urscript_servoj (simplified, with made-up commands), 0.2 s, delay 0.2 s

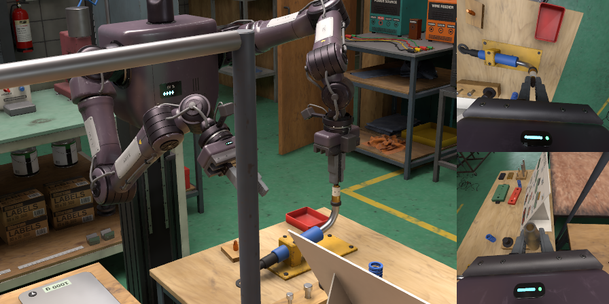R joints 30 8 -4 106 -50 -76 -127, 658 -160 276, 80 8 -59, 10 -99 0, 25. L joints 112 27 -118 83 -75 21 148, 555 164 186, 0 0 -100, -6 100 0, 10. Torso joints 756. Base. Camera 1532 -836 756, -77 54 -34, 59 81 -4
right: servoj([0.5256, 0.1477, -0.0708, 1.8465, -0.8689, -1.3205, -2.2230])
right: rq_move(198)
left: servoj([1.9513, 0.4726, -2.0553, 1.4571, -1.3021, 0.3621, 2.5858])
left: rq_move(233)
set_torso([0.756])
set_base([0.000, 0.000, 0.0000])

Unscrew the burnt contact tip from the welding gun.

right: servoj([0.5263, 0.1481, -0.0714, 1.8453, -0.8684, -1.3199, -2.2232])
right: rq_move(255)
left: servoj([1.9497, 0.4716, -2.0552, 1.4546, -1.3038, 0.3639, 2.5808])
left: rq_move(207)
set_base([0.000, 0.000, 0.0003])
